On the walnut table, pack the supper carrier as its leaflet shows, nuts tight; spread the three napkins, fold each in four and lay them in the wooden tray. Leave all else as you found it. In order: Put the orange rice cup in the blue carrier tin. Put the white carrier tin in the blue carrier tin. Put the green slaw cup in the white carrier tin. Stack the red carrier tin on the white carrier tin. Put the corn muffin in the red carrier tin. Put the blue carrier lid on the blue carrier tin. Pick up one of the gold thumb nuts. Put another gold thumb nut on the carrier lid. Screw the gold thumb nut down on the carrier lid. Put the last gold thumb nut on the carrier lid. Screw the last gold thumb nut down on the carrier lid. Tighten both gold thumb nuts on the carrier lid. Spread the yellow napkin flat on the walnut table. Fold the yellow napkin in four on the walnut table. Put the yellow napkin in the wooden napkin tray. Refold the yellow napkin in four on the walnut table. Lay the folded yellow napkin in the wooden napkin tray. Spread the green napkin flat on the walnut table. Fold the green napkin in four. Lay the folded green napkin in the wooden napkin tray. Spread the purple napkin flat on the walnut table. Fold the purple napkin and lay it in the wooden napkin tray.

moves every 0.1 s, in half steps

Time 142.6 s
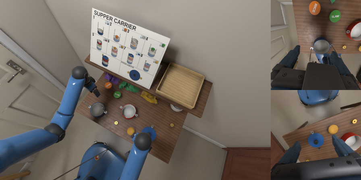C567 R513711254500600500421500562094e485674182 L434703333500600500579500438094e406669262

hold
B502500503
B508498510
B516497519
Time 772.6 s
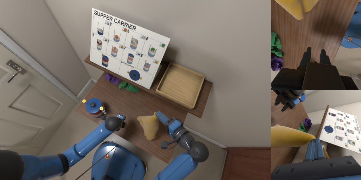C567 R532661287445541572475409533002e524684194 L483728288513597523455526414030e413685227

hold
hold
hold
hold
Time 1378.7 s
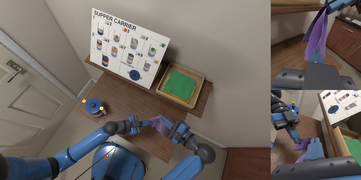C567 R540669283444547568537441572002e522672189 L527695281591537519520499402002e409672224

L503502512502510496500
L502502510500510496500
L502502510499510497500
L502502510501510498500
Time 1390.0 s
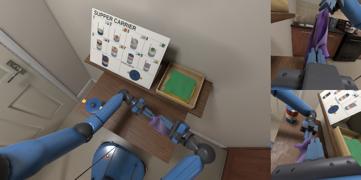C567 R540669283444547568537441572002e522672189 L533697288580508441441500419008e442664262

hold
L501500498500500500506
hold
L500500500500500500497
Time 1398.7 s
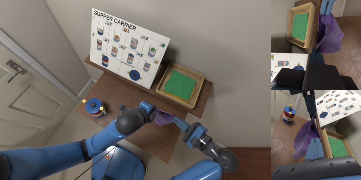C567 R551652279444542572534433566002e531670195 L527651292551572547466567434002e447668243

R511444501512502493500 L508444502513498495500
R511444501512502493500 L508444502514498493500
R508444502512502493500 L508444502514498493500
R508444502511502492500 L508444502513498495500
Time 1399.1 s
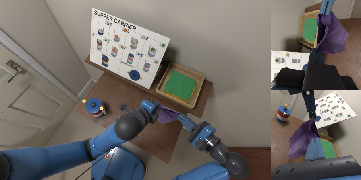C567 R553639280447538576531425559002e535669198 L529639292553565554470575441002e452665244

R509444500511502492500 L508442502513498495500
R511444501512500493500 L508444502511500494500
R510444502511500494500 L508446502511500494500
R507444503511502494500 L506446505511498494500
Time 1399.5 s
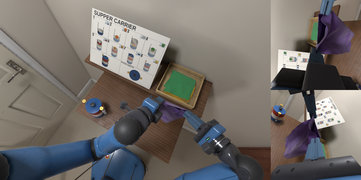C567 R555627280450534579527419552002e541667201 L531627293555558560473581447002e459662245

R506446505510502493500 L504446506511498494500
R506448507510502493500 L504444506511498496500
R506446507510502493500 L505446509511498496500
R506446507509502495500 L504448511511500496500
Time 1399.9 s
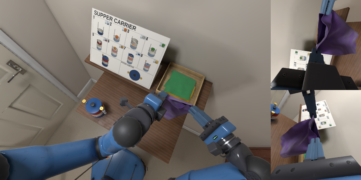C567 R556615282452531582523414546002e547663206 L532615295557551565476585454002e466658246

R505446509509502495500 L503448508509500495500
R505448509509502495500 L503446508509498495500
R505448509509502495500 L502446510509498495500
R506446507509502495500 L504446511509498495500
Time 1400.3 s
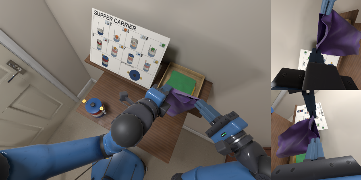C567 R557604284454527585521411540002e553659211 L533603297558544568480589459002e473653248

R506448507509502495500 L504448511509498495500
R507450510507502494500 L504450511509500495500
R507458512506502496500 L505458513508500497500
R508466515506502496500 L506466516505498498500
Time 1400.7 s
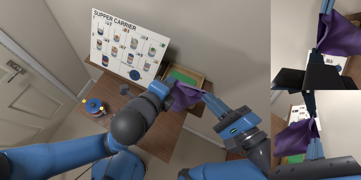C567 R559595286456525586518408536002e559653216 L534594299559539571482592464002e478648251

R510476520 L509476519503498499500
R513484524 L511484523503500499500
R515494525 L513494528
R516498527 L512498530500498500500
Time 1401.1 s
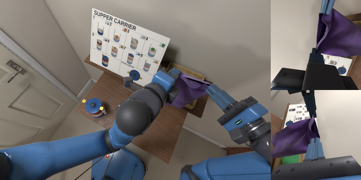C567 R562591292456524587518408534002e561650220 L537590305559538572483592466002e480645254

R515498529 L513498528
R514498526 L513498528
R514500526497500501500 L513500528499500502500
R516500527 L513500528
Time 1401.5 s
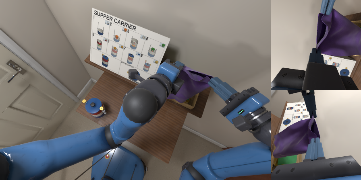C567 R565591298456524586518408535002e562648223 L540590311558539572482592465002e481642258

R516498527 L513500528
R516498527 L515500529498498499500
R514498526 L513500528
R515498525 L511498527
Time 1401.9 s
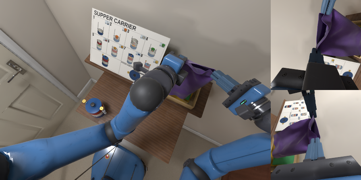C567 R568591305456524586518408535002e563645226 L543590317557540572482592464002e481640261

R512498521497502501500 L510498522499500502500
R510498516 L508500517
R507498510 L505502513
R504498506 L503500508
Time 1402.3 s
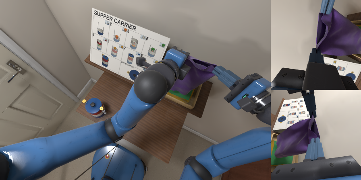C567 R570590308456525586519409536002e564643228 L545590321557540571481591463002e482639264

hold
hold
hold
R501500498
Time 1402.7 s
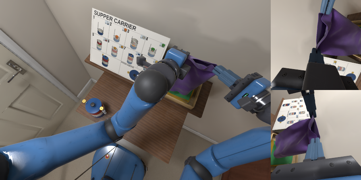C567 R570590308456525586519409536002e564642228 L545590321557540571481591463002e482638264

hold
hold
hold
hold
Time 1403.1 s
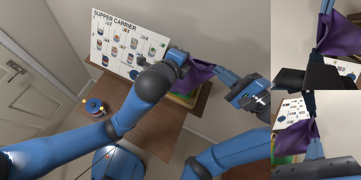C567 R570590308456525586519409536002e564643228 L545590321557540571481591463002e482638264

hold
hold
hold
hold
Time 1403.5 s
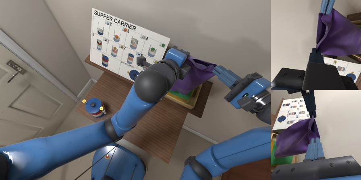C567 R570590308456525586519409536002e564643228 L545590321557540571481591463002e482638264

hold
hold
hold
hold
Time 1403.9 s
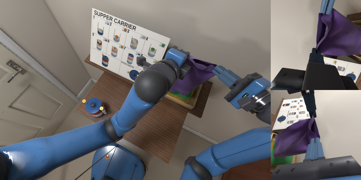C567 R570590308456525586519409536002e564643228 L545590321557540571481591463002e482638264

hold
hold
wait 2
R501502498 L500502500
R501504498 L500504500
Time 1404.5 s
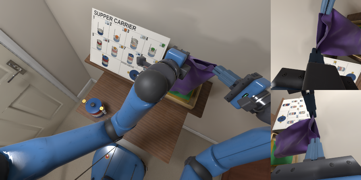C567 R570590308456525586519409536002e564643228 L545590321557540571482591463002e482639264

R500506500 L500506500
R502510501 L499510502
R502514501499500502500 L499516502497498501500
R503516499497500501500 L500518500
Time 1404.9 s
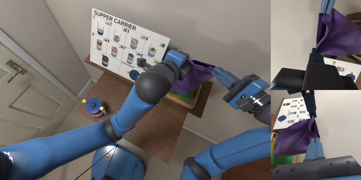C567 R570593309456525586519409537002e563644227 L546593321557541571482591463002e481640263

R503518499 L502516501499500502500
R504518500 L502516501
R504516502499500502500 L500516500497500501500
R502516501497500501500 L500516500
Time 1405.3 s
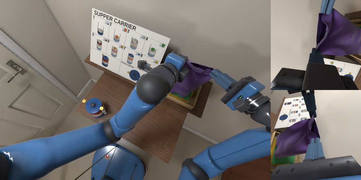C567 R571597309455526586520410538002e562646226 L546596322557542571481590461002e479642263

R502518501 L501518503
R502518501 L501518503
R504518502499502502500 L501518503499500502500
R505518503497500501500 L503520504497500501500
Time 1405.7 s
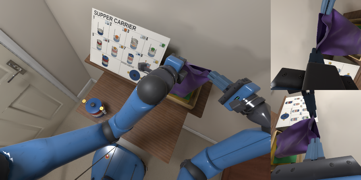C567 R571601309456527585520410539002e561647225 L547600322556543570480590461002e478644262

R505520504497500501500 L504520506
R506522507 L503520508499500502500
R506522511497500501500 L506520511499498502500
R508520515 L508522517497498501500
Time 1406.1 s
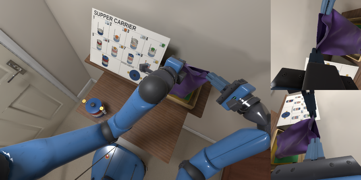C567 R573606311455528585521411541002e560648224 L548605324556545570479589459002e476645262

R511520518497500501500 L509522519496500503500
R514522522495502502500 L511522523496500503500
R515522525495502502500 L512522526496498503500
R515524525495502502500 L514522526
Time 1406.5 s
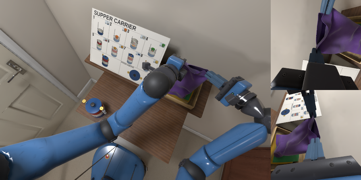C567 R575611316455530584522413543002e560647226 L551610329555548569478587457002e476645264

R515522525495500502500 L514522526497498501500
R514522526495500502500 L512522526496498503500
R514522526495502502500 L512520526496500503500
R515522525496502503500 L512520526496500503500
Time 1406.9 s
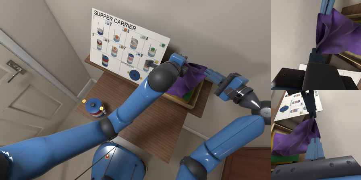C567 R578616322454533583524415547002e560645228 L554616335553550568477586454002e476643266

R515520525496500503500 L512522526496498503500
R515522525495500502500 L514522526496498503500
R515522525495502502500 L514522526
R515522525495502502500 L512520526497500501500
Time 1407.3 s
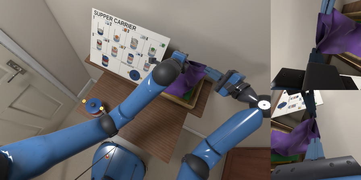C567 R581621327453534582525417549002e562642231 L557620340552553567476584452002e476642268

R513520524495500502500 L511520523496498503500
R511516518 L510516520
R507510512497502501500 L507510514499500502500
R504506506 L504504506
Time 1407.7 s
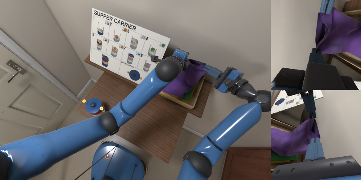C567 R584625332453536581527419552002e563640233 L559624345550555567475583450002e477640270

R502502501 L499502502
L498500499
hold
hold
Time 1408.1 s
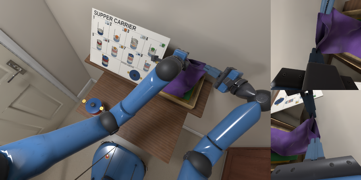C567 R584625333453536581527419552002e563639233 L560625346551555566474583450002e477640271

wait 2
R502502501 L499500502
R503504504 L501504503500498500500
R506506507503498499500 L503508508
R507512510 L506512511499498502500
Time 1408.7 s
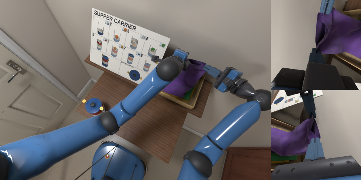C567 R585626334453535581527419551002e563639233 L560626347550555567475583450002e477639271

R508516515503500499500 L508514515501496503500
R511518518503500499500 L509518518501496503500
R512518517504498500500 L509518518501496503500
R510518516 L509516518
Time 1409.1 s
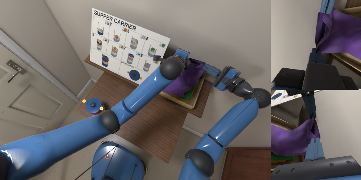C567 R587630338451533581526417550002e564637235 L562630350547556568474583450002e478638272

R510518516504500497500 L510516516502498501500
R510516516504500497500 L508518515502496501500
R507518512503500499500 L506518511502496501500
R507520508503500499500 L505520509501496503500
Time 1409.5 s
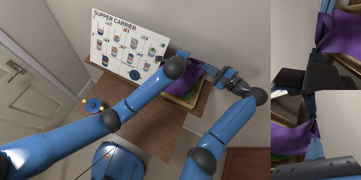C567 R589635341451532581525416548002e565634236 L564634354545556570475583450002e479636272

R505522504 L502522505
R502522501502500501500 L502522501504498502500
R499524497 L498524499
R500524496500498500500 L497524496503496499500
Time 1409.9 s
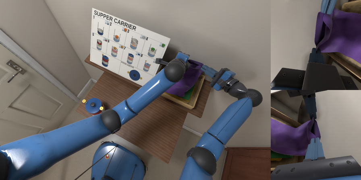C567 R589639342451531582525415547002e565635236 L565639355543555571475583451002e478637271

R500524496 L497524496503496499500
R500522496 L497522496502498501500
R498522495 L497522496502498501500
R498522495499500502500 L497524496504498502500
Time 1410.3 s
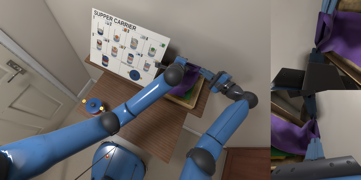C567 R589644341450531581524415547002e564636235 L565644354542554573476584452002e477640270

R498520495 L496522494502498501500
R497516492497500501500 L495516491502498501500
R496514489495500502500 L493512490
R495510487494500504500 L493510488
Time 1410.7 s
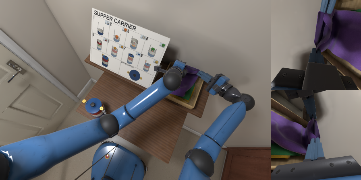C567 R589649340449532580525417549002e564637234 L564649352541553574476585453002e476642268

R493508486494500504500 L493508488
R493508486495500502500 L493506488
R493506486495500502500 L493508486
R493506486494500504500 L492506485498500499500
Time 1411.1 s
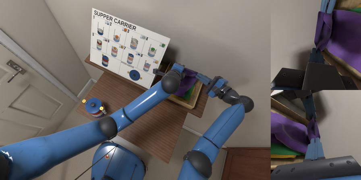C567 R587651337449534579527419552002e563640233 L563651349541553574476585453002e474645266

R492504485495500502500 L492504485
R491504482495500502500 L490504484
R491502482 L491502482498502499500
R491502482497500501500 L492502483
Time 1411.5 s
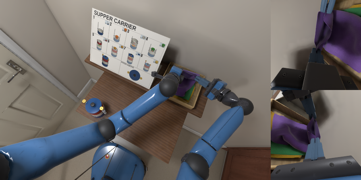C567 R585652333448536578529422555002e561643230 L561651346542554573476584452002e472648264

R492502483496500503500 L490504484497502501500
R492502483496500503500 L490502484497502501500
R492502483497500501500 L492502485
R492502483497500501500 L492502483498502499500
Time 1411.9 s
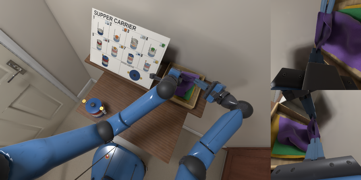C567 R584653330448537577530423557002e559646228 L559652343543555572475584451002e470650262

R492504483495500502500 L491502482
R491504482495500502500 L491502482497502501500
R491504482494500504500 L492504483496502500500
R492504483494500504500 L492506485496502500500
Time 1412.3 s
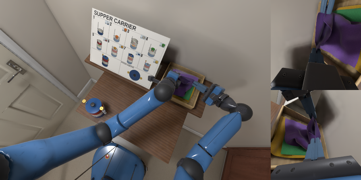C567 R582654326447539575531426560002e558648226 L557653338545556570474582450002e468652260

R493506486492500503500 L492506485495502502500
R493506486490502502500 L492506485495500502500
R493506486490502502500 L492508485495500502500
R492508485492502503500 L492508485495502502500
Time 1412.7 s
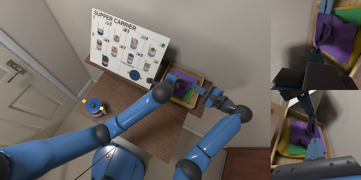C567 R580655323447542574533430564002e557650225 L556654336545559567473580447002e467654259

R492508483491500505500 L492508485495502502500
R492506483489500504500 L492506485495502502500
R493504486492502503500 L493504488495500502500
R493506490493502501500 L493506490495500502500
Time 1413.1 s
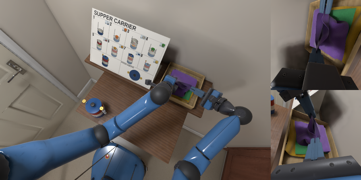C567 R578657319446546571536436568002e556652223 L554656332545563564471578444002e466655258

R496504494 L496504494
R498502495497500501500 L497502496
hold
hold
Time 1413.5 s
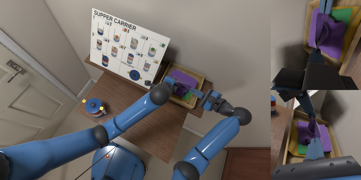C567 R578657318446547570536438570002e555652223 L554657331545564563471577443002e465655258

hold
hold
hold
L497498501
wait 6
R502498501 L499496502
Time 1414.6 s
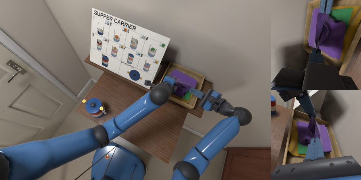C567 R578657319446547570536438570002e555652223 L553657331545564563471577443002e465655258

R503494504503500499500 L500494504
R505490509505498498500 L503492508503500499500
R506488511508498497500 L506488511504498500500
R509486513508500497500 L508486515505498498500
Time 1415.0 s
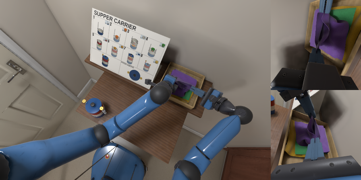C567 R579656320446545571535435568002e556651224 L554655333544563564471578444002e466654259

R510484516509500495500 L509484518505498498500
R509482518511498496500 L508482517507498499500
R509482518511498496500 L508482517507498499500
R510482516511500496500 L509482518505498498500
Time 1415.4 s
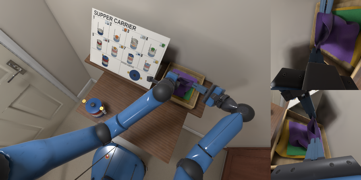C567 R581652324446541574532430563002e558648226 L556652337544559568473581447002e468652260

R509482518511500496500 L509480519505498498500
R511482518509500495500 L509480519505498498500
R510480520508500497500 L510480520
R512476521508500497500 L510478522503498499500
